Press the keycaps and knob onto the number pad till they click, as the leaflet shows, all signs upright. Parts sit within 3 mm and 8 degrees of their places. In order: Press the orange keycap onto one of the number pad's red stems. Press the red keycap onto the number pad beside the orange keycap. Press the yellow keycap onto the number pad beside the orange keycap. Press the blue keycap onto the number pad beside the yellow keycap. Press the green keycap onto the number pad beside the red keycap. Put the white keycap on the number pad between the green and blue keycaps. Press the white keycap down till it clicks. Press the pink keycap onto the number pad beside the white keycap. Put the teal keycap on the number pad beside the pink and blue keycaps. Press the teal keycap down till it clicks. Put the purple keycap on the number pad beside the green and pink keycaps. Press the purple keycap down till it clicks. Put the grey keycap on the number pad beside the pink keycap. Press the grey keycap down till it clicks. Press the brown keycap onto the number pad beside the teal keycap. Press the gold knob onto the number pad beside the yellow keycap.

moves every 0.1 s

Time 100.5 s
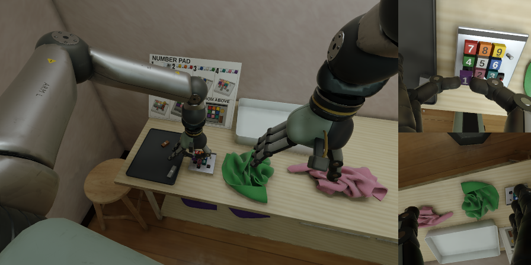C548 R546579301500600500406500535126t500425645i523574647m500574647r477574647e605495256 L494650355498600500598502482010t500515629i523414641m500488631r477409639e432542339

L502505499501502499500
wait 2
L500499499500500500500
hold
L500500499
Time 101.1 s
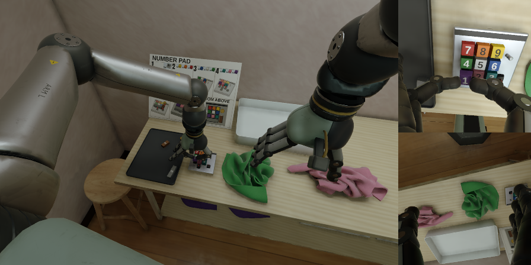C548 R546579301500600500406500535126t500425645i523574647m500574647r477574647e605495256 L495651355499600500598501481010t500515629i523414641m500488631r477409639e433543339

L499502499500499500500
L499503499
L499503499
L500503499
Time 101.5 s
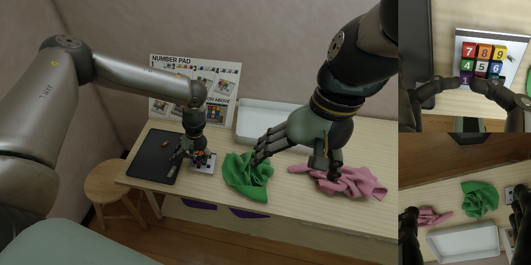C548 R546579301500600500406500535126t500425645i523574647m500574647r477574647e605495256 L494652355499600500598501482010t500515629i523414641m500488631r477409639e433544339

L500503498
L500502498
L500501499
L500500499
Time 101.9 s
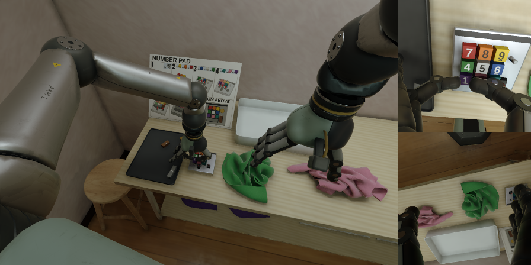C548 R546579301500600500406500535126t500425645i523574647m500574647r477574647e605495256 L494653355499600500598501482010t500515629i523414641m500488631r477409639e433545339

hold
hold
L500499499
L500497499t500498499m500506496
